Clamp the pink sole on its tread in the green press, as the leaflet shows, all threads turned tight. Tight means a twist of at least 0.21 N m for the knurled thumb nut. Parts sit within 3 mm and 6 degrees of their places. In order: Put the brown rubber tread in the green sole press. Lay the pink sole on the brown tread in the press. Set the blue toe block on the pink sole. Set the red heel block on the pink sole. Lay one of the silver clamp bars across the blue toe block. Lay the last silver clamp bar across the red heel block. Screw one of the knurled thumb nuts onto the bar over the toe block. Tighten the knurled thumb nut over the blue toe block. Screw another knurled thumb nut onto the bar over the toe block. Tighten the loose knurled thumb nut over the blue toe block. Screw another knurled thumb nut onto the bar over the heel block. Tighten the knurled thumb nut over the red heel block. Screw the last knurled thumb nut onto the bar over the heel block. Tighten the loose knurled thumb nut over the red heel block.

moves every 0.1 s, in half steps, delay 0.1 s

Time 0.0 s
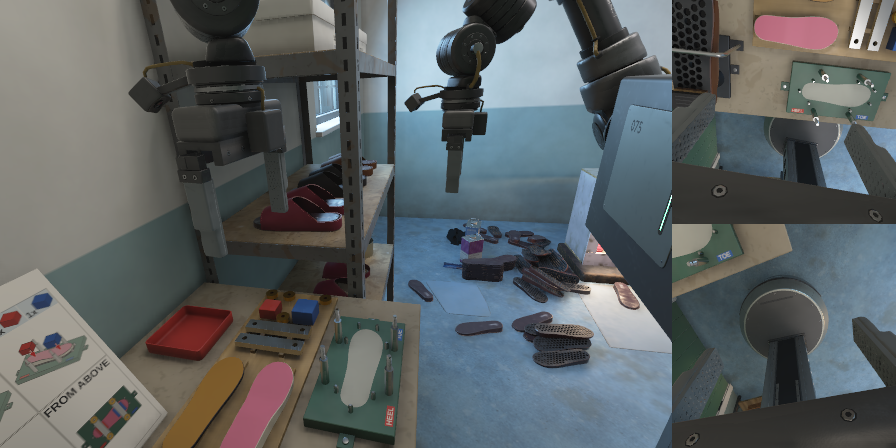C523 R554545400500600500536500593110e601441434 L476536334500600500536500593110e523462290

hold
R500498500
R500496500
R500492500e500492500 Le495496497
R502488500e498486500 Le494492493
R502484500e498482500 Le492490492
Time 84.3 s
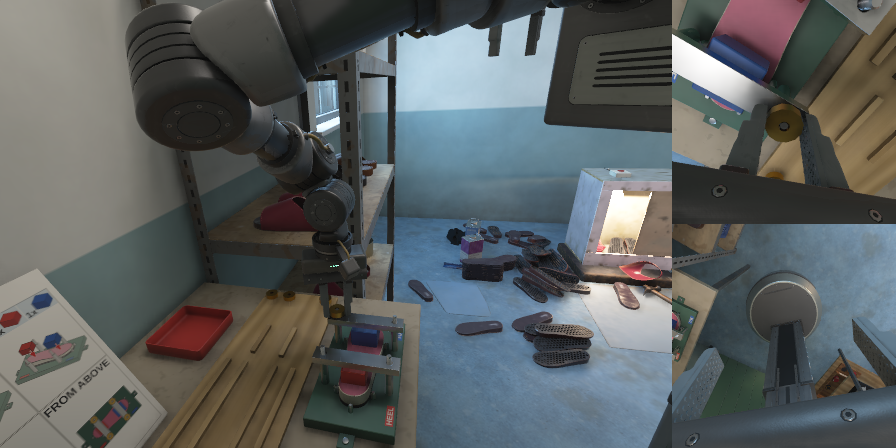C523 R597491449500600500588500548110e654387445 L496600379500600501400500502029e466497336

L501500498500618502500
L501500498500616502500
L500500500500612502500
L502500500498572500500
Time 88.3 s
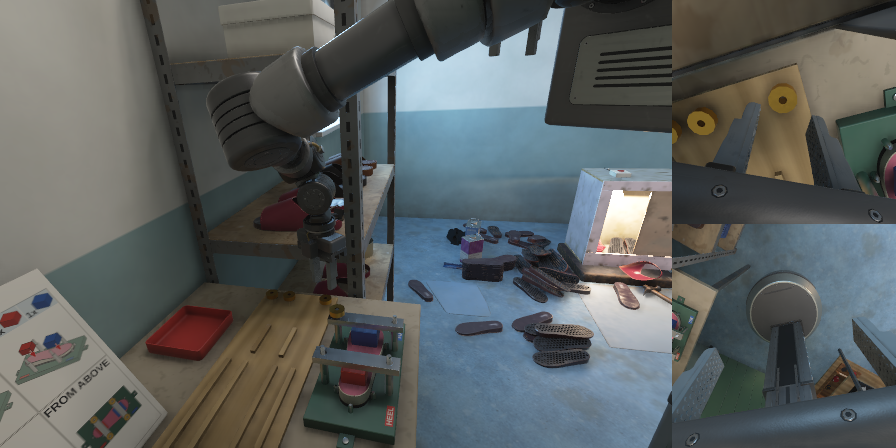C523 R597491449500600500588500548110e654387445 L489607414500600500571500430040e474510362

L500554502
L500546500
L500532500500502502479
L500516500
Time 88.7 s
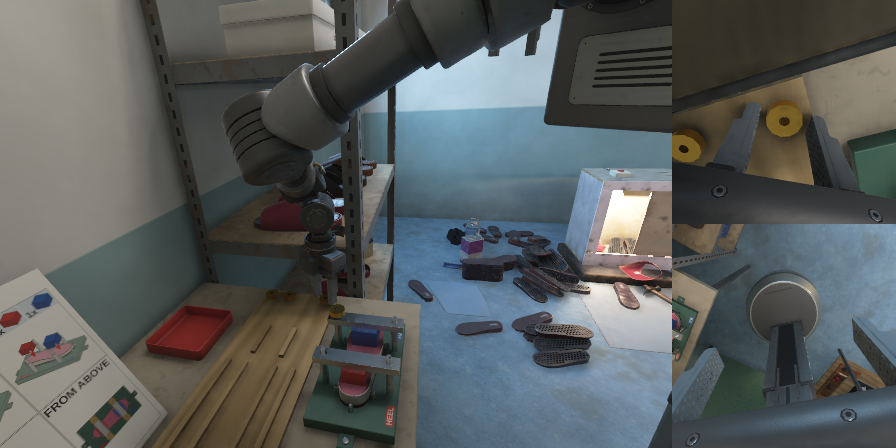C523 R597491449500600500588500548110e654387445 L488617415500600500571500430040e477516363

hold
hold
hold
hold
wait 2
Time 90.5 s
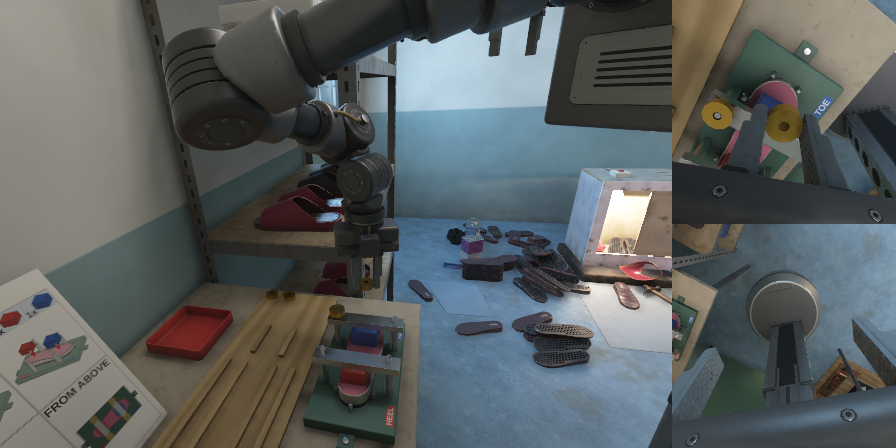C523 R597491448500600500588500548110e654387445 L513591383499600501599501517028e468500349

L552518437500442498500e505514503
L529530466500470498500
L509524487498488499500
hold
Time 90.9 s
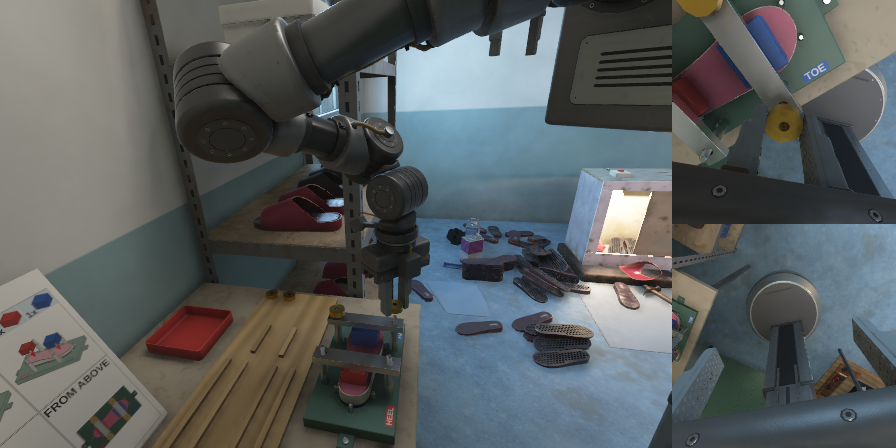C523 R597491449500600500588500548110e654387445 L522595372500600501587500550028e469504349

L498500500500500500500
hold
hold
L502502500
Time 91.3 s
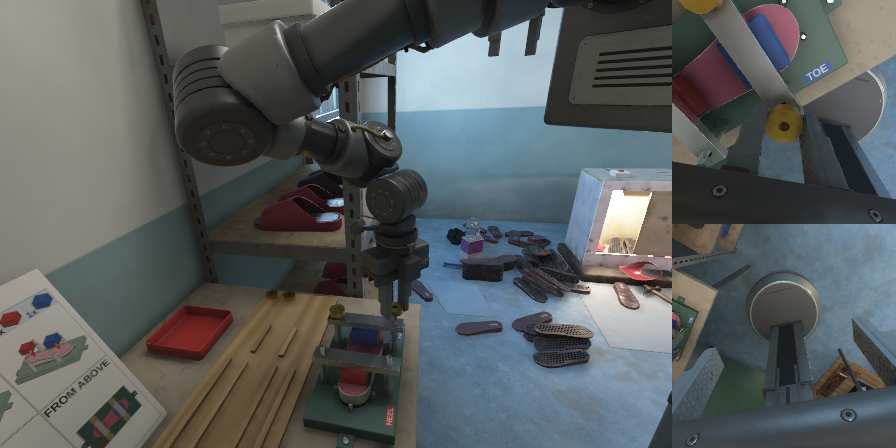C523 R597491449500600500588500548110e654387445 L522595372500600500586500551028e469504348

L502506500
L500510500
L500510500
L500512500
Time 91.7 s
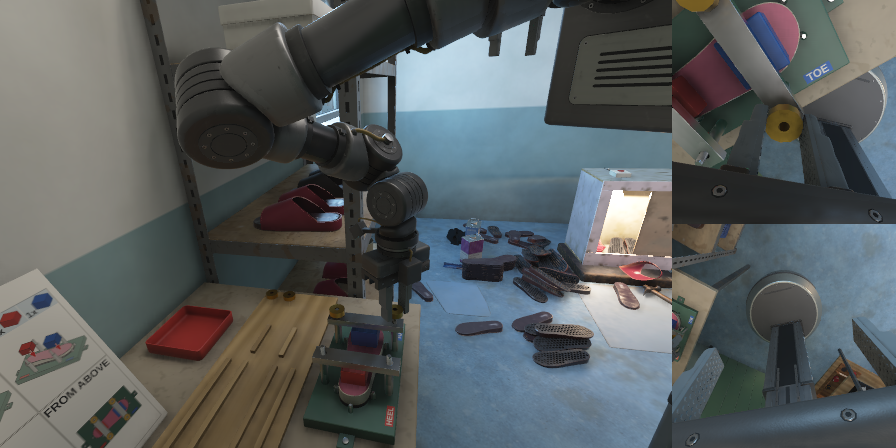C523 R597491449500600500588500548110e654387445 L522597372500600500586500551028e469505348

L500514500
hold
hold
hold
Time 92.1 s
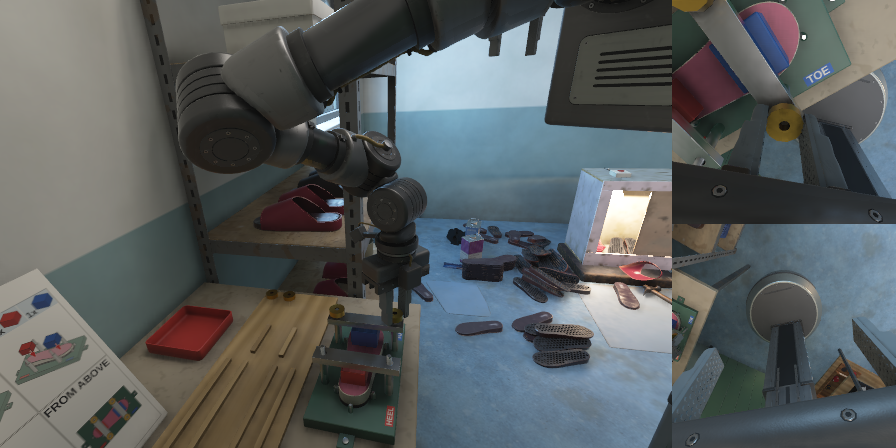C523 R597491449500600500588500548110e654387445 L522599372500600500586500551027e470506347

L500500500500548500500
L500500500500596500490
L500500500500618500500
L500500500500620502500e500496506
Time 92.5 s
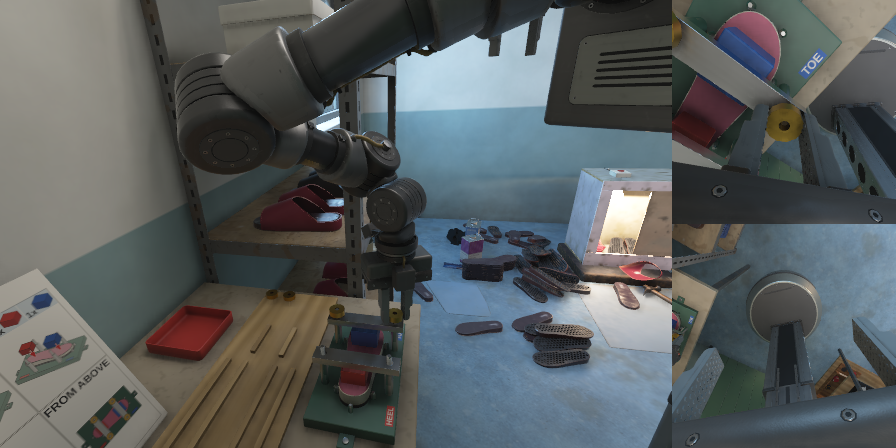C523 R597491449500600500588500548110e654387445 L522599372500600500600500509027e470506346

L500500500500620502500
L500500500500620502500
L500500500500622502500
L502500500500622502500e500500508
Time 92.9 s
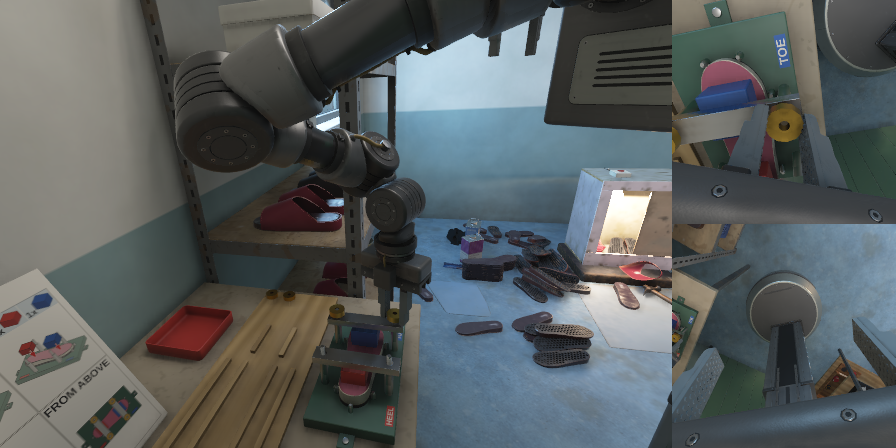C523 R597491449500600500588500548110e654387445 L522599372501600500571500430027e469506347

L502500500500620502500
L502500500500620502500
L502500500500622502500
L502500500500620502500e501500506
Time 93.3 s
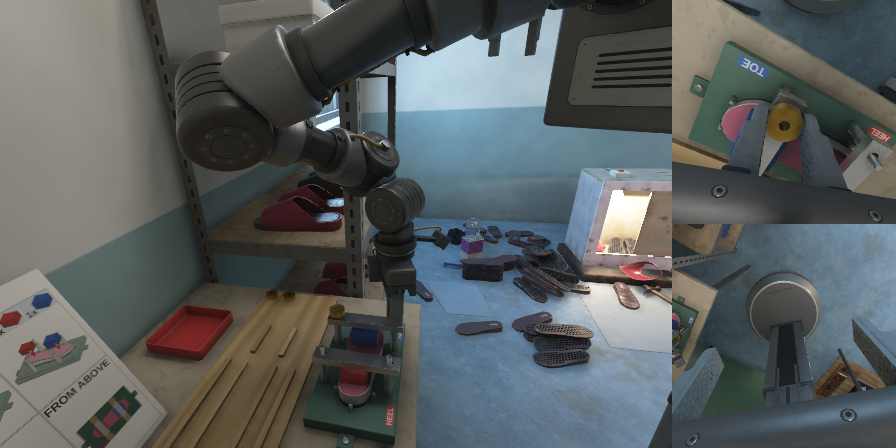C523 R596491449500600500588500548110e655387444 L522599372500600500492500400027e469506348

L501500498500622502500
L501500498500620502500
L501500498500620500500e498498500
L501500498500620500500
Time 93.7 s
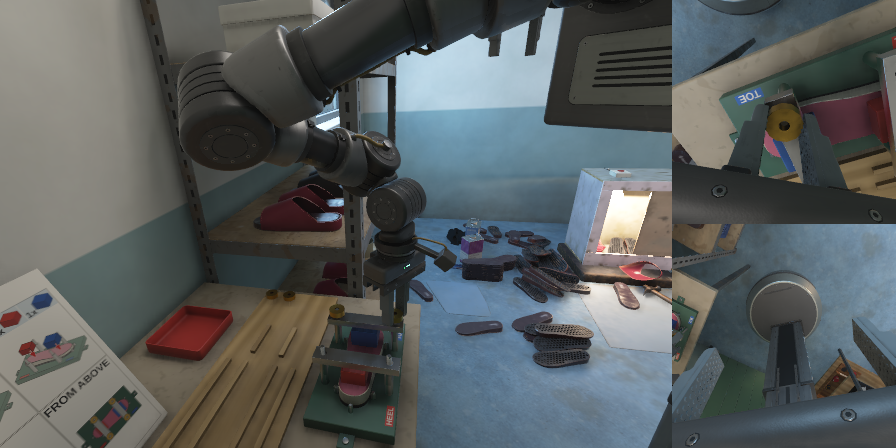C523 R597491449500600500588500548110e654387445 L522599372500600500418500443027e469506348

L501500498500620500500
L501500498500620500500e498496500
L500500498500620500500
L500500498500620500500
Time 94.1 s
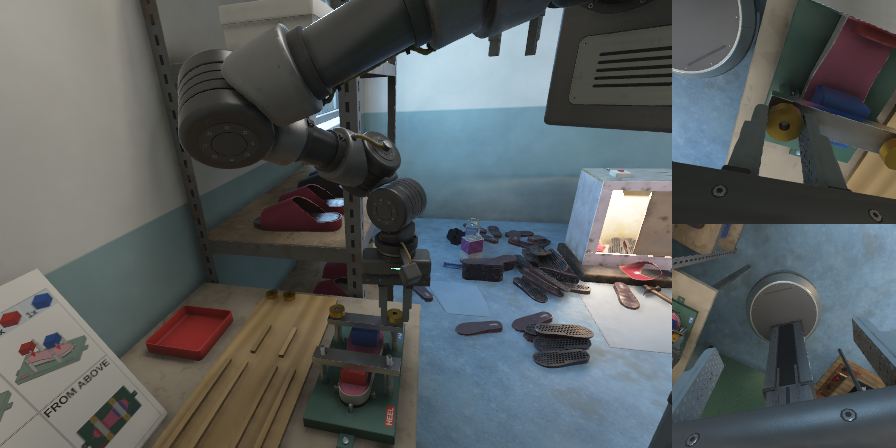C523 R597491449500600500588500548110e655387444 L522599372500600500404500526027e469505349

L500502498500620502500
L500502498500620502500e497496505
L500500498500620500500
L500500498500620502500
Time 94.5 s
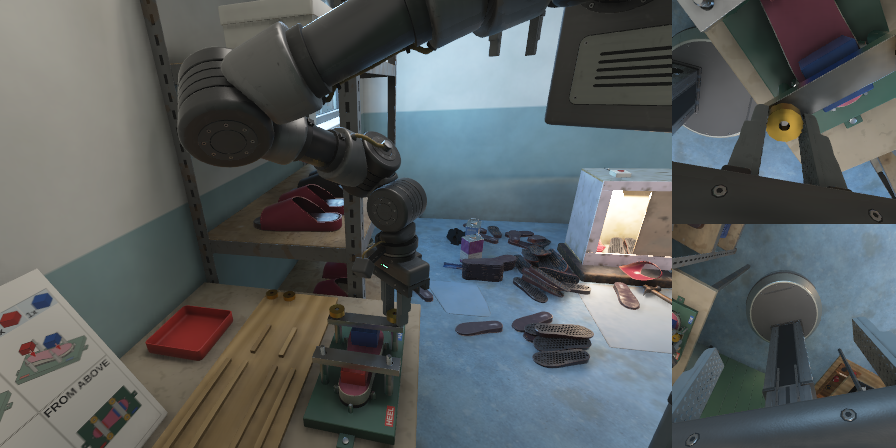C523 R597491449500600500588500548110e654387445 L522599372500600500458500591027e469505349

L500500498500622502500
L500500498500614502500
L498500499500572502500
hold
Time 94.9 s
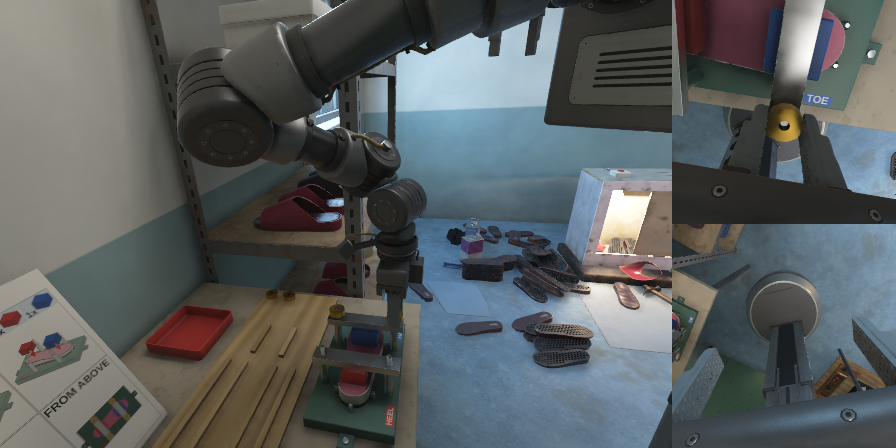C523 R597491449500600500588500548110e654387445 L522599372500600500537500593027e469505349

hold
hold
L498500500500498500510
L498500500500488500509
L498500500500446502500e499498504
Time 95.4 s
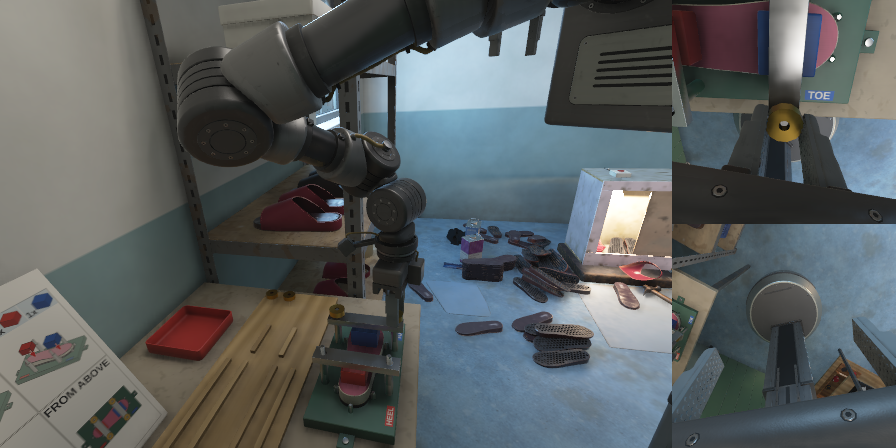C523 R597491449500600500588500548110e654387445 L522599372501600500541500591027e469505349

L500500500500404500500
L500500500500382500500
L500500500500376500500e500502500
L502500500500376500500
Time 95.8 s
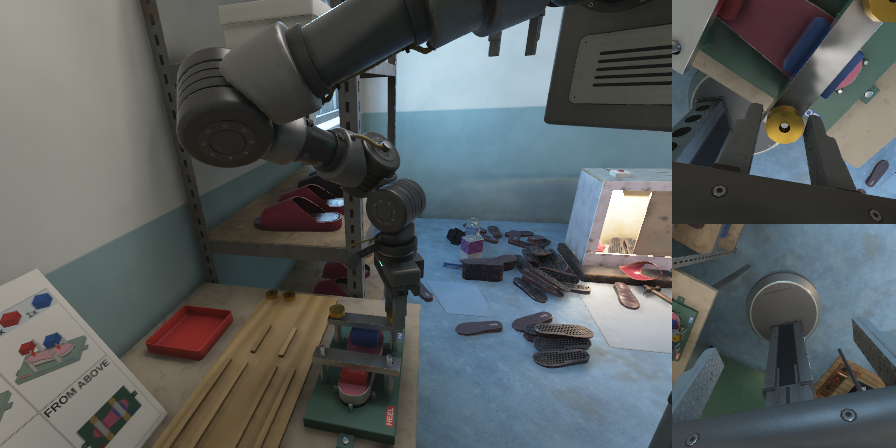C523 R597491449500600500588500548110e654387445 L522599372500600500474500597036e469505349

L502500500502378500500
L500500500500378500500e500500498
L500500500500378500500
L500500500500378500500
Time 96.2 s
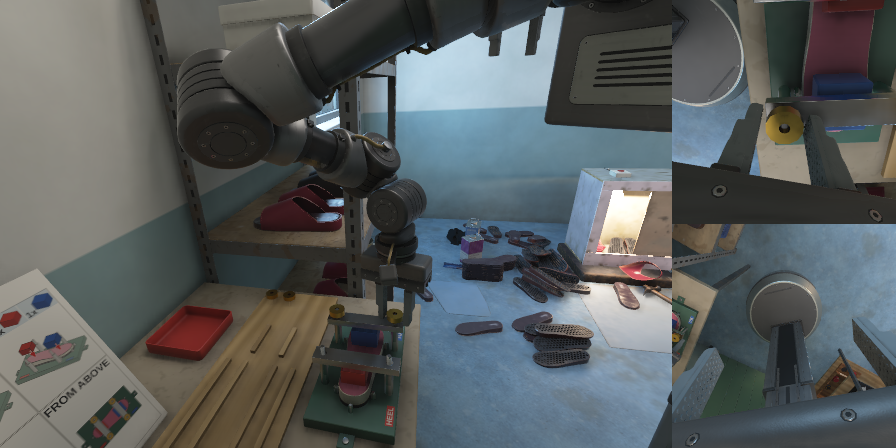C523 R597491449500600500588500548110e654387445 L522599372500600500409500541036e469505348

L500500500500378500500e498500500
L500500500500378500500
L500500500500378500500
L500500500500378500500
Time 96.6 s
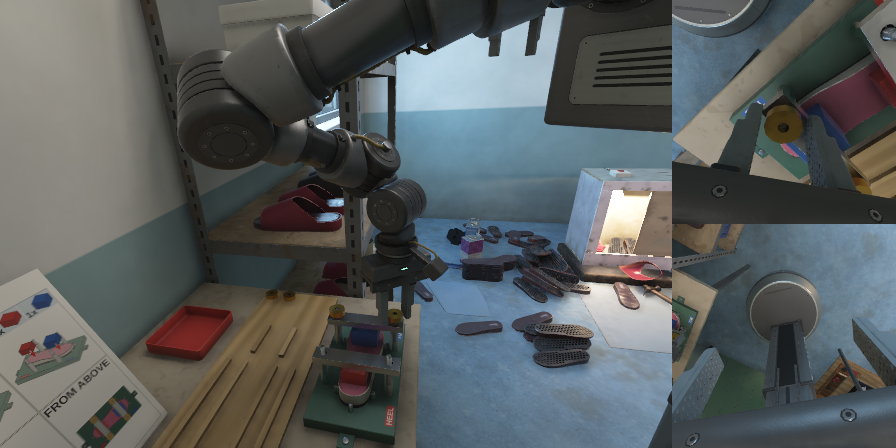C523 R597491449500600500588500548110e654387445 L522599372500600500411500454036e469505348

L500500500500378500500e500500500
L500500500502378500500
L500500500502378500500
L502500500500378500500e499502502
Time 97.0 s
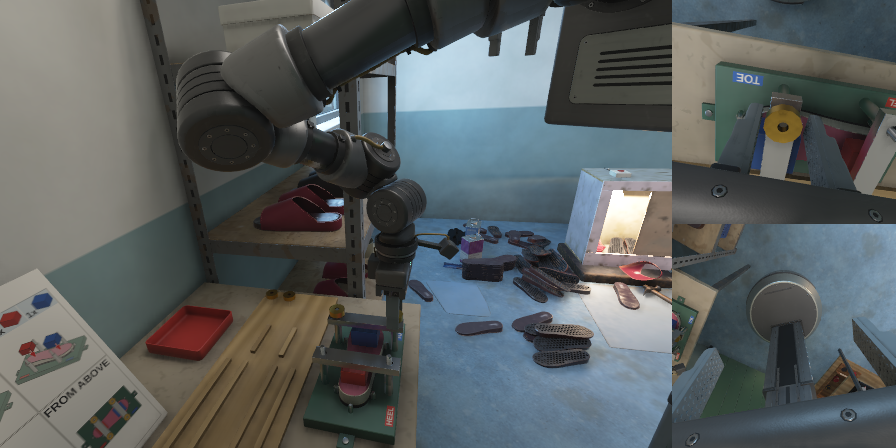C523 R597491449500600500588500548110e654387445 L522599372500600501479501402036e469506347

L502498500500376498500
L500498502500376498500
L500500500500376500500
L500500500500376500500e501500504
